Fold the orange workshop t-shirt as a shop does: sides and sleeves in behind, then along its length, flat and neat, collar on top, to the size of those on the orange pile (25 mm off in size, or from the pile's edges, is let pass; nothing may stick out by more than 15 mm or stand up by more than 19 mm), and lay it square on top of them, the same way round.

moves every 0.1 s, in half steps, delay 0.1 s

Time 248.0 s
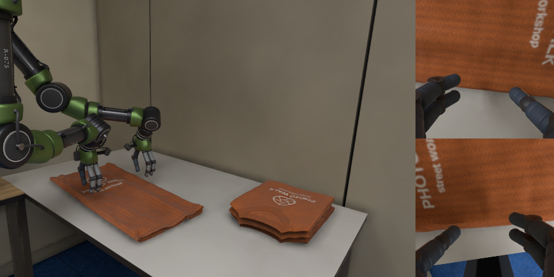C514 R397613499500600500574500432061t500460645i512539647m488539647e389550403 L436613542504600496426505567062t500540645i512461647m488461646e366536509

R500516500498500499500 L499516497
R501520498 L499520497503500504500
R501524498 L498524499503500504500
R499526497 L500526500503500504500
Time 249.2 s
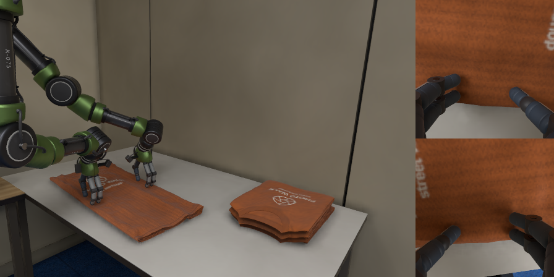C514 R397625499500600500574499433061t500460645i512539647m488539647e390550405 L436625542500600500426500567062t500540645i512461647m488461646e375529510

R498512499 L498510499
R498508499
L498504499
hold
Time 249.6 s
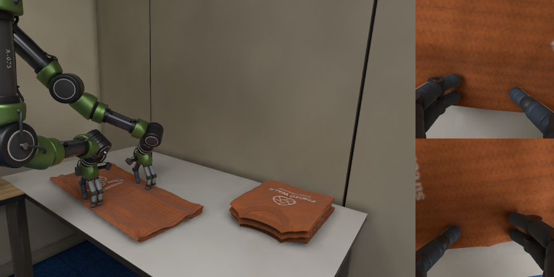C514 R397627499500600500574499432061t500460645i512539647m488539647e390550406 L436627542500600500426500567062t500540645i512462646m488462646e377527511

Li500499500
Rm500501500
Lt500500501m500498501
hold
R498504499 Lt500499501i500498501
R498506499t500499500 L496504500
L496506500
hold
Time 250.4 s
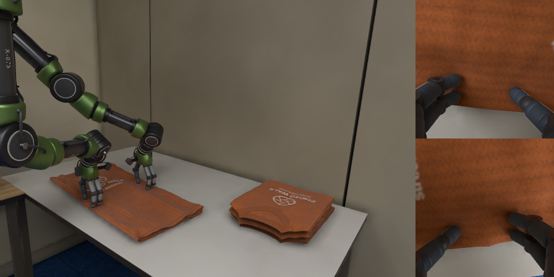C514 R397627499500600500574499432061t500460645i512539647m488539647e390550406 L437627542501600500426500567062t500540646i512461647m488462647e378527511

hold
Lm500498500
Lt500500499i500498500
hold
Rt500504500i500496500m500496500 Lt500496499i500503500m500503500
Rt500512500i500488500m500488500 Lt500488500i500512500m500512500
hold
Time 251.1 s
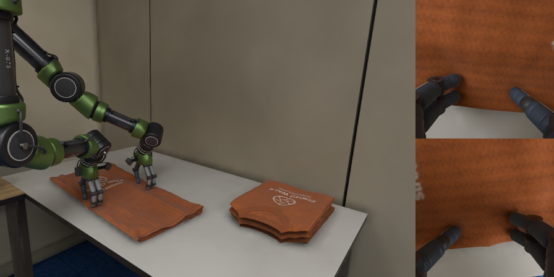C514 R397627499501600499574499432061t500461645i512539647m488539646e390550406 L437627542501600500426500567061t500540645i512462646m488462646e378526511

Rt500512500i500488500m500488500 Lt500488500i500512500m500512500
hold
Rt500512497i500490498m500491498 Lt500488497i500509498m500509498
Rt500524491i500481495m500481495 Lt500476491i500518495m500518495
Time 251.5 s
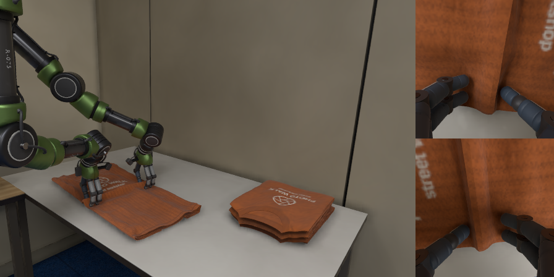C514 R397627499501600500574499432037t500473645i512527647m488527646e390550406 L437627542501600500426500567038t500528645i512473646m488473646e378526511

Rt500531485i500475491m500475491 Lt500469485i500525491m500525491
Rt500525488i500478492m500479493 Lt500475488i500522493m500522493
Rt500512495i500487496m500487496 L496500498t500487495i500514496m500514496
Rt500506500i500492499m500492499 Lt500494500i500508499m500508499
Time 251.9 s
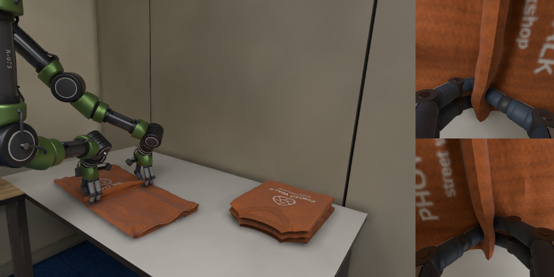C514 R397628499500600499574499433004t500492638i512513643m488514643e390550406 L437628542501600500426500567004t500508638i512488642m488487642e378526511

Rt500501502i500497501m500497501 Lt500498502i500504500m500504500
Rt500499503i500499501m500499501 Lt500501503i500501501m500502501
Rt500498502m500499501 Lt500502503i500500501m500501501
Rt500498502i500500501m500500501 Lt500502502i500499501m500500501
Lt500502502m500499501
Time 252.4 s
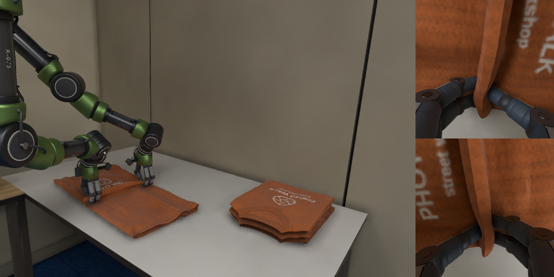C514 R397627499500600500574500433008t500489643i512514645m488514645e390550406 L437627542501600500426500567008t500512643i512487645m488487645e378526511

Rt500498502i500501501m500501501 Lt500502501i500499501
Lt500502501
Lt500502501i500499501m500498501
Lt500503501i500498501
hold
Lt500502501
Rt500508497i500494498m500494498 Lt500493498i500505499m500505499
Rt500518491i500486494m500486494 Lt500483492i500513495m500513495
Rt500527484i500478490m500478490 Lt500474485i500521490m500521490
